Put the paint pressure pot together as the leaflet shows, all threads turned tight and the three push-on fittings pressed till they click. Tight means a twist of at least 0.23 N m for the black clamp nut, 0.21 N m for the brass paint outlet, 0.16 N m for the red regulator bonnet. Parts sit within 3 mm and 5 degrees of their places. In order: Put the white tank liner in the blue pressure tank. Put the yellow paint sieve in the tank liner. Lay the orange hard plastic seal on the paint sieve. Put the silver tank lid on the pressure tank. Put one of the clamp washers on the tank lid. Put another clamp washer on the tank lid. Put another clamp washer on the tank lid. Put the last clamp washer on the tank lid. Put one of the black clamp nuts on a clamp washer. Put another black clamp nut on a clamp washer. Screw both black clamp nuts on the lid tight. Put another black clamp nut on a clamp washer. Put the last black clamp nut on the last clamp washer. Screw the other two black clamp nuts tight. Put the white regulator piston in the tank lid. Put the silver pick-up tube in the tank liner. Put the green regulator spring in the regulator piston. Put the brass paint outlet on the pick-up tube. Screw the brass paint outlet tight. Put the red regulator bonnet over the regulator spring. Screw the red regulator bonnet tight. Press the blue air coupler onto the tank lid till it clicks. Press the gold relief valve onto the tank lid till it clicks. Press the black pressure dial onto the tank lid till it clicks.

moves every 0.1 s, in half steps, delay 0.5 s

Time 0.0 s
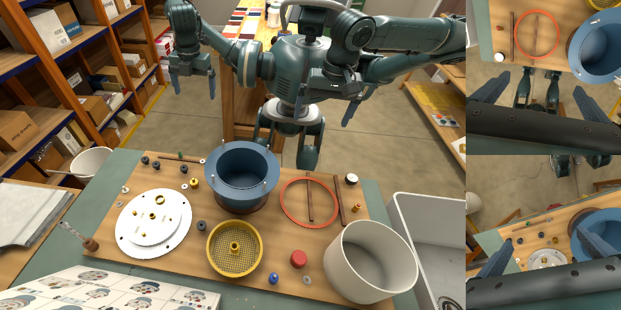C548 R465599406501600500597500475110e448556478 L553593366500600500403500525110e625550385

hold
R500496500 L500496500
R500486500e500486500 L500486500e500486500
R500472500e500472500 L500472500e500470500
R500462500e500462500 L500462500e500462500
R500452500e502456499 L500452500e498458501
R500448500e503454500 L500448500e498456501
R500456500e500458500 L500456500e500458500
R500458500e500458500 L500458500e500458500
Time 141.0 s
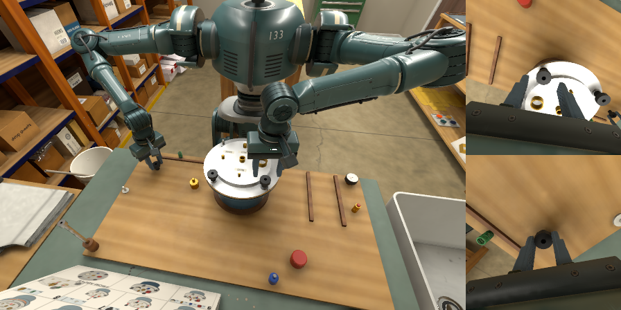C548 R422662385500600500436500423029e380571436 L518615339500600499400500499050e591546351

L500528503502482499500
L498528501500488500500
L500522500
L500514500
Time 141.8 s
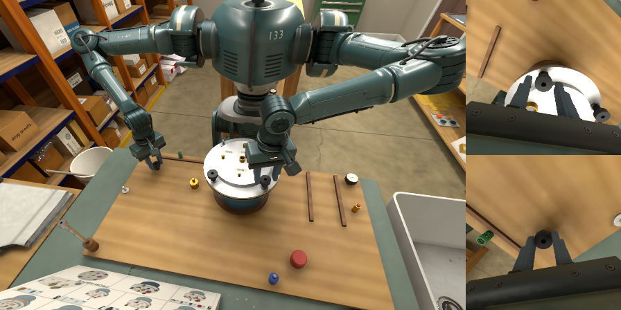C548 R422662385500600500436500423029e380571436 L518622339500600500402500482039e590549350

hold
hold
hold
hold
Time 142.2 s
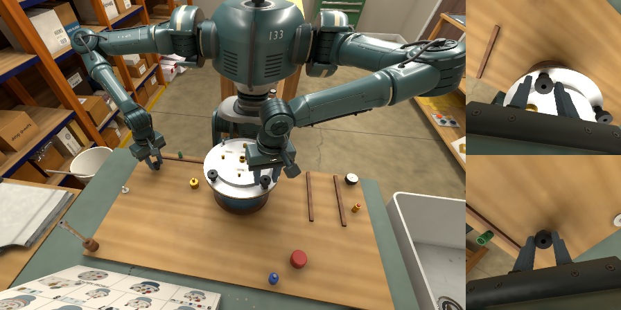C548 R422662385500600500436500423029e380571436 L518624339500600500402500482039e590549350

L500500500500500500496
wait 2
R500492500500498500500
R503480500500494500500
R512464499500484500500
R522454499500476500500
R532452497500470500500
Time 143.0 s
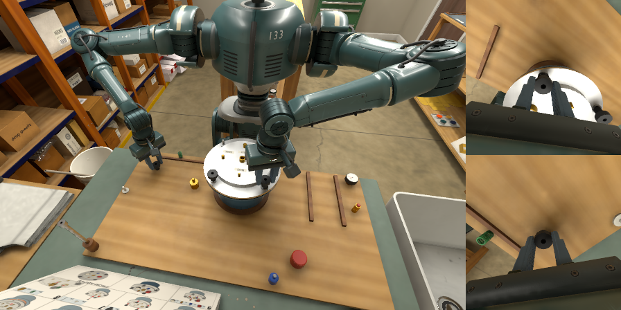C548 R422662385500600500436500423029e380571436 L518624339500600500402500482029e590550350

R542454497500466500500
R551458495500464500500
R555462495500464500500
R558462495500464500500e505484445
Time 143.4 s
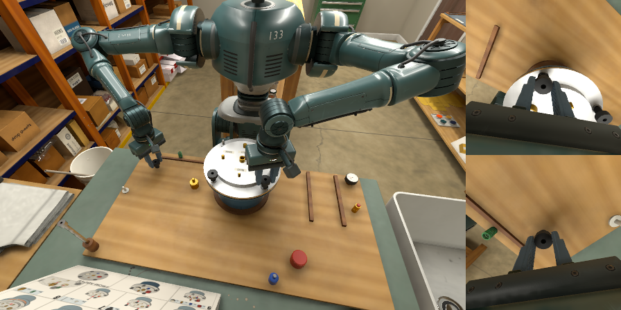C548 R424658385500600500441500419029e380570438 L518624339500600500402500482029e590550350

R556462496501464502500
R558462495501462502500
R561464496502464499500
R561464496503464498500
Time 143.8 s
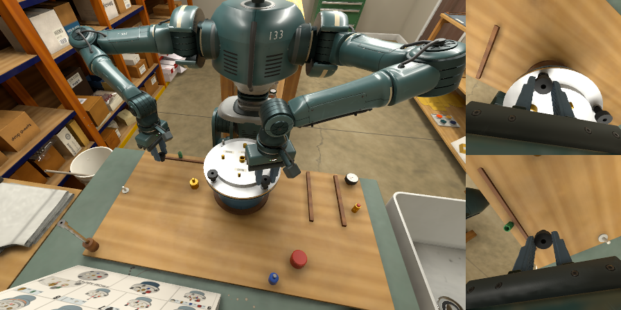C548 R432648385500600500463500407029e380569434 L518624339500600500402500482029e590550350

R559462497503464498500e528474433
R558462495502464499500e535470433
R558462495500464500500e537472434
R560462494498464501500e541470434
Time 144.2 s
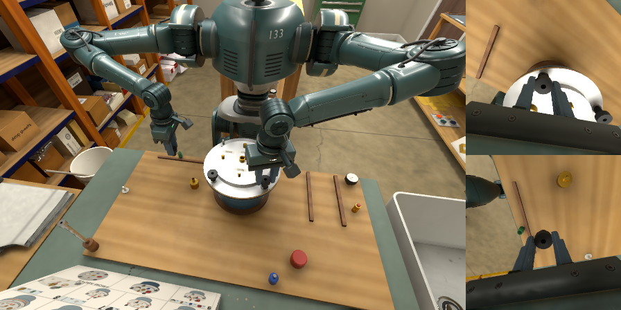C548 R445639384499600500491500400029e382565421 L518624339500600500402500482029e590549349

R560462494497464500500
R560464494499464498500
R560464494499464498500
R558466495500464500500
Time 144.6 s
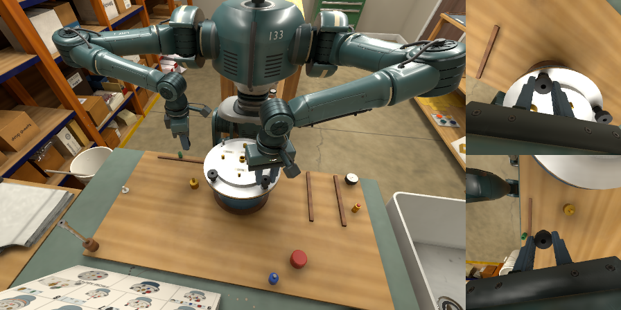C548 R458631383500600502519502402029e388560406 L518624339500600500402500482029e590550350

R556468496500464500500
R549476497500464500500
R539488496502468499500
R526498499502476499500
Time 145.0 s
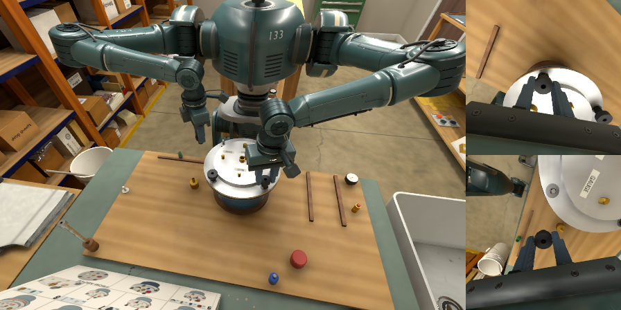C548 R471622382499600500545501411029e398554392 L518624339500600500402500482029e590550349

R513506498500486500500
R504506499499492498500
hold
hold
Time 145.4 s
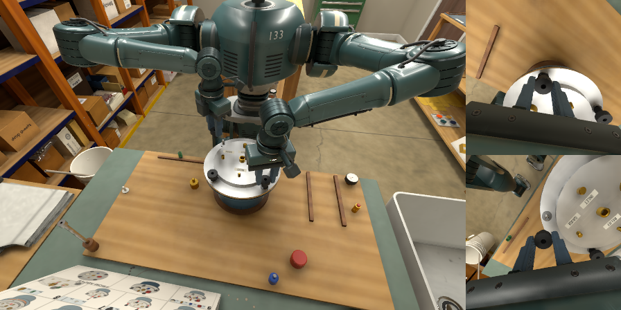C548 R483616381499600500568501427029e409549382 L518624339500600500402500482029e590550350

hold
hold
R502504503
R504508505
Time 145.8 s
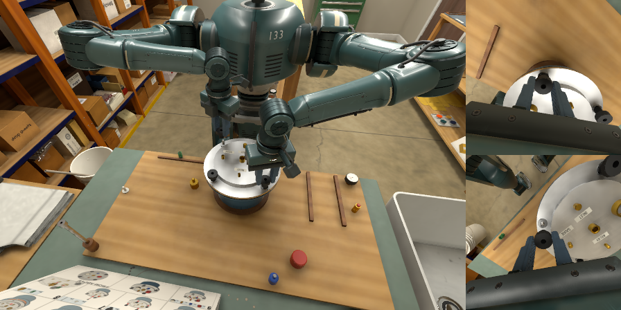C548 R487616381499600500577501437029e413550380 L518624339500600500402500482029e590550350

R504508505
R504508505501502502500
R505510504
R504510502500500500500
R500510500
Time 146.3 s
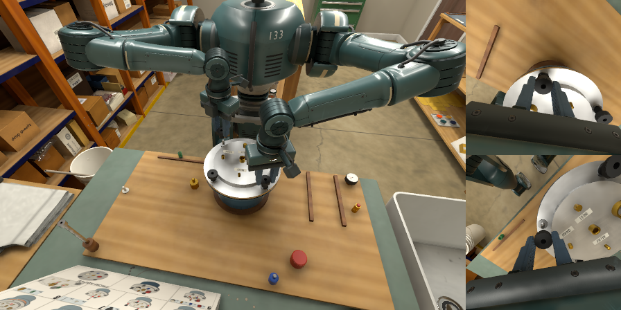C548 R487616381500600500577500436029e413550380 L518624339500600500402500482029e590550349

R498510501e500502500
R500510500
R500512500
R500512500
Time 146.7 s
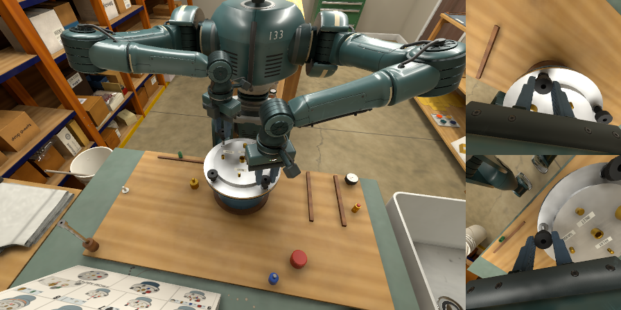C548 R488619382499600501577501436029e414551378 L518624339500600500402500482029e590550349

R500510500
R500510500
R500512500
R500510500
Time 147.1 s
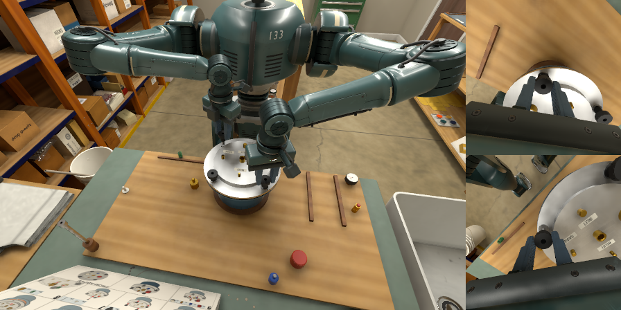C548 R488621382499600501577501436029e414552378 L518624339500600500402500482029e590550349

hold
hold
hold
R500502500500508500500 L502502499500506500500
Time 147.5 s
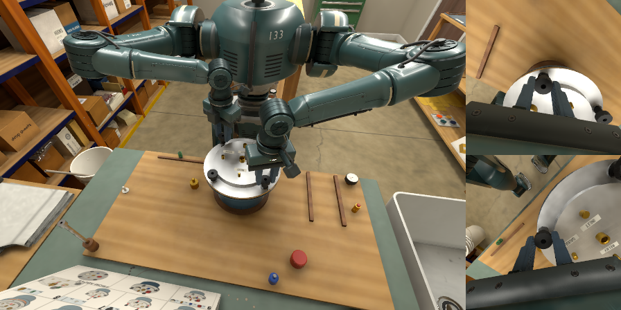C548 R488624382499600501577501436029e415554377 L518624339500600500402500482029e590550349

R500502500500546500500 L502502499500540500500
R500502500500586500500e503492500 L502502499500576500500
R500502500500604500500 L500502500500592500500
R500502500500610500500 L500502500500596500500e502506499
R500502500500610500500 L500502500500596500500
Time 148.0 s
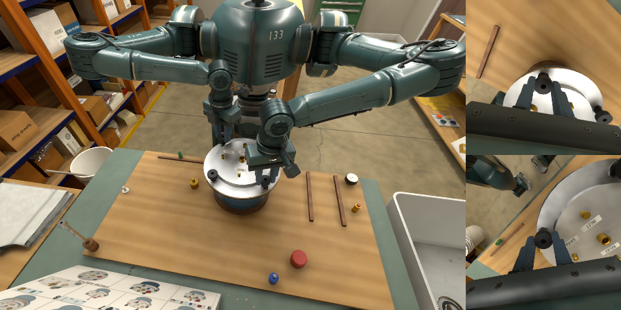C548 R488624382499600500576501436029e415554377 L518624339500600500402500482029e590550349

R500502500500604500500 L500502500500586500510
R500502500502578499500e501496502 L500502500500538500508
R500502500500552500500 L500502500500490500500
R500502500500540500500 L500500500500468500500
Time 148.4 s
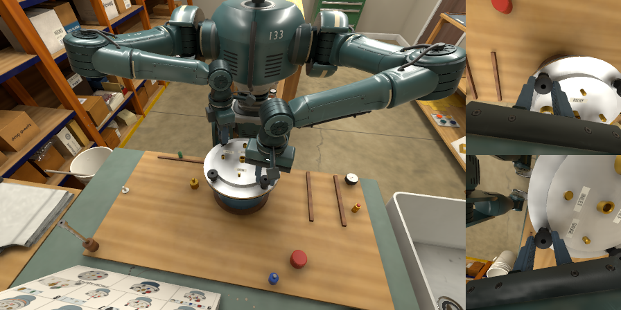C548 R488624382499600500523501403029e415553377 L518624339500600500408500538029e591551349

R500502500500536500500 L500500500501462502500
R500502500500536500500 L500500500500462500500e501492502
R500502500500542500500 L500500500500458500500
R500502500500568500500 L500500500500434500500
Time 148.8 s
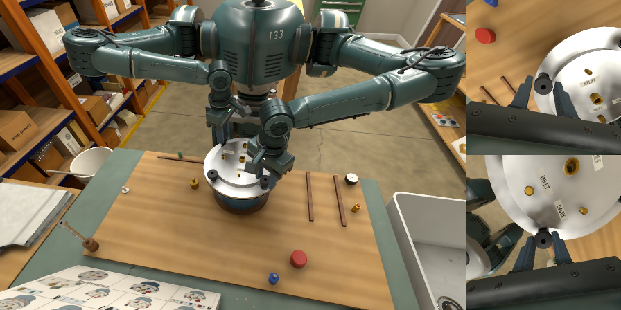C548 R488624382500600501458500409029e415552378 L518624339500600500432500574037e591553349

R500502500500592500500e503494500 L502500499500406500500e497488502
R501502502500606500500 L500500500500392500500
R501502502500606500500 L498498501500396500500
R501502502502580499500 L500500500500422500500
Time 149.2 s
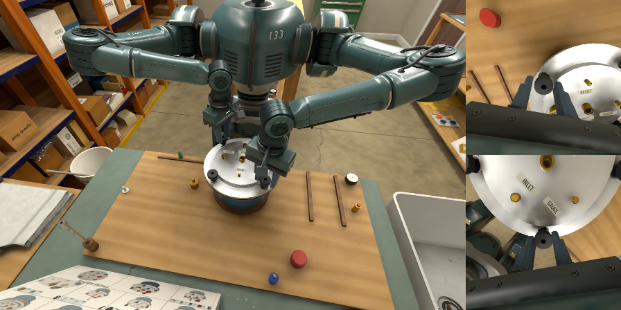C548 R488624382500600501434500425029e415552378 L518624339500600500414500551037e591552349

R501502502502552499500e498494501 L502500499500448500500
R501502502500538500500 L500500500500462500500
R501502502500536500500 L500500500500464500500
R501502502502536499500 L500500500500464500500e497490502
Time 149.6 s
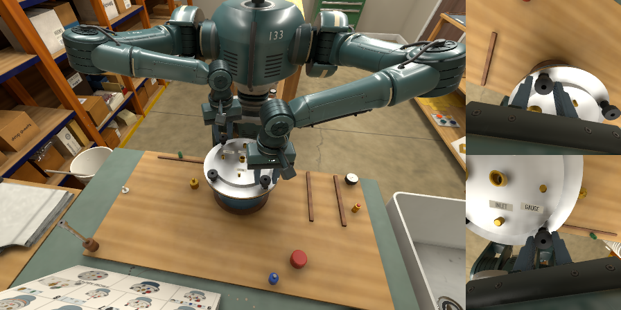C548 R488624382500600500401500485029e415551378 L518624339500600500401500484037e590550350

R501502502502542499500 L500500500500458500500
R501502502502566499500 L500500500500434500500
R501502502500578500510 L500500500500406500500
R501502502500514500508e502496499 L500500500500394500500e495484504
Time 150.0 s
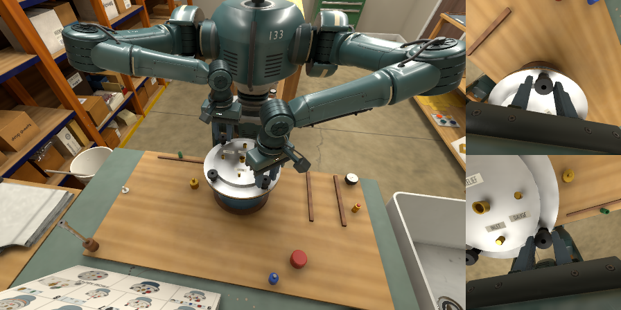C548 R488624382499600500403499525029e415550378 L518624339500600501415500447037e590549350

R501502502502434499500 L500500500500390500500
R500500500502396499500 L500500500500390500500
R499500498500392500500 L500500500500392500500
R500500500500392500500e500500500 L500500500500392500500e492480503
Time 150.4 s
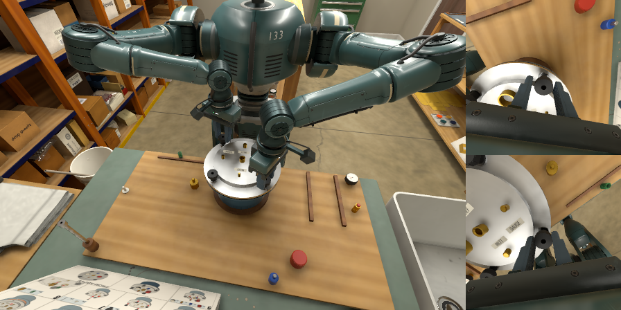C548 R488624382500600500422499562029e415550378 L518624339500600501446500416037e590547350

R500500500500392500500 L500500500500390500500
R500500500499390498500 L500500500500388500500
R500500500499390498500 L500500500500392500500
R500500500500388500500e500502500 L500500500500390500500e487478507
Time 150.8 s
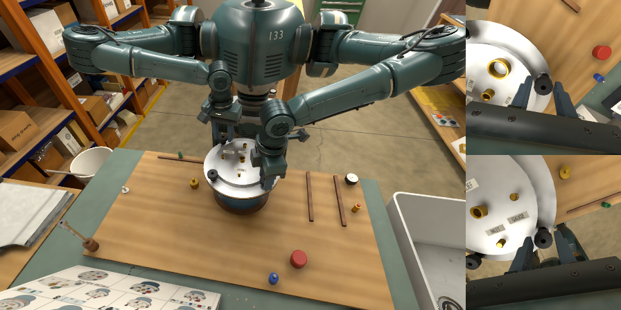C548 R488624383500600501402499520037e415551378 L518624339500600501527501404037e589544351

R500500500500392500500 L500500500500392500500
R500500500500392500500 L500498500502392499500
R500500500500392500500 L500500500502392499500
R500500500500390500500e500500500 L500500500500390500500e484474509
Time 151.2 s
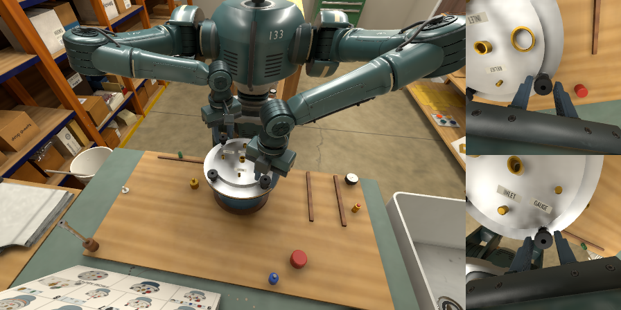C548 R488625383500600501413500450037e415552378 L518624339499600500584501446037e587541351

R500500500500390500500 L500500500500390500500
R500500500500392500500 L500498500500392500500
R500500500502390499500 L500500500500406500488
R499500498502390499500e498500501 L500500500500484500500
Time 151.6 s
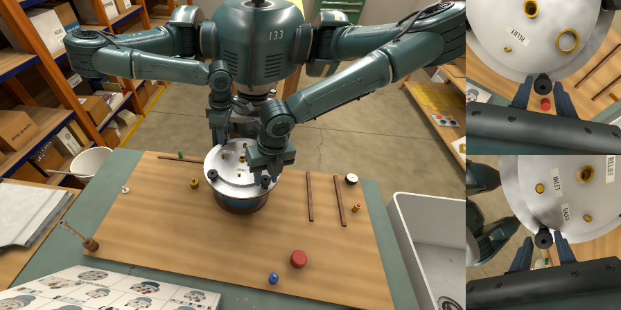C548 R488624383499600501490501400037e415553377 L518624339500600501593500536037e585536353

R500500500500390500500 L500500500500564500500
R500500500499392498500 L501500502500602500500
R500500500500390500500 L501500502500610500500
R500500500500390500500e502502499 L501500502500610500500
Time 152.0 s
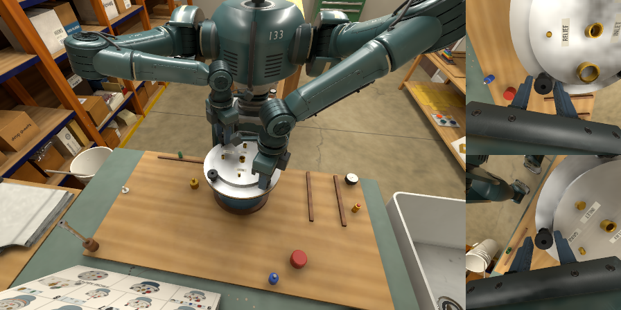C548 R488624383499600501567501426037e415554377 L518624339499600500538500593036e581531355

R501500502500392500500 L501500502500608500500
R501500502500392500500 L501500502500608500500
R500500500500390500500e500500500 L501500502500610500500e509516496
R500500500500392500500 L501500502500610500500
